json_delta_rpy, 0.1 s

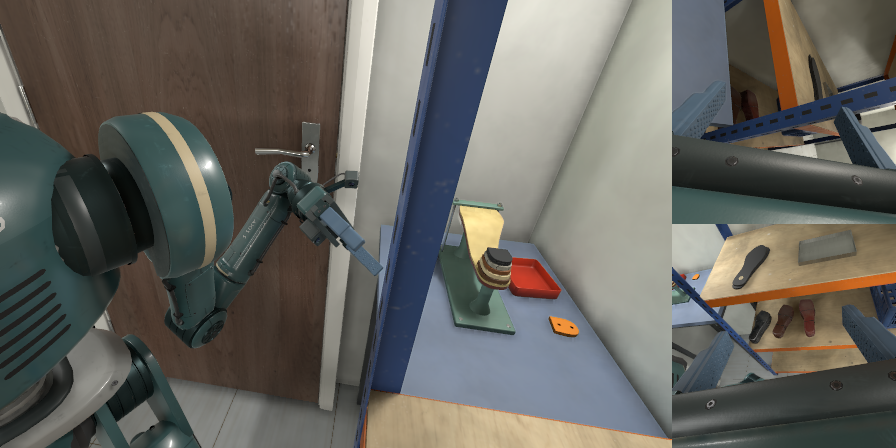R 300 -263 393, 61 66 -43, 72 -69 -5, 110. L 182 430 203, 97 -11 -21, 9 -65 76, 110. Base. Camera 419 85 496, -57 65 -50, 73 68 7

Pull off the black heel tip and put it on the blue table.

{"base": {"forward": 7.7, "left": 14.9, "turn_left": -3.0}}
